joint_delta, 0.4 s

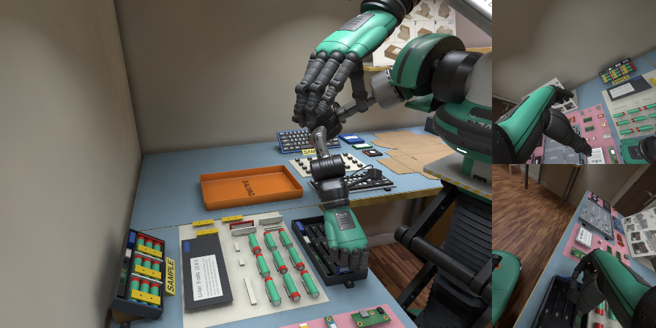R joints 49 42 -63 109 72 -61 -16, 403 -32 40, -12 0 -99, 32 95 -4, 0, tips 18 38 107, 19 52 108, 6 45 63, -10 43 56, -22 42 51. L joints 97 13 -56 91 53 -110 60, 519 -9 408, 0 0 -100, -100 0 0, 96, tips 15 12 123, 21 -106 124, 4 -106 125, -13 -107 122, -28 -104 102. Torso joints 261. Base. Camera 833 347 531, -39 -82 -41, -90 44 -3

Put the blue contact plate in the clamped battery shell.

R496495499484516499483500t501505497i501496497m500500500r500499500l500500500 B500500500
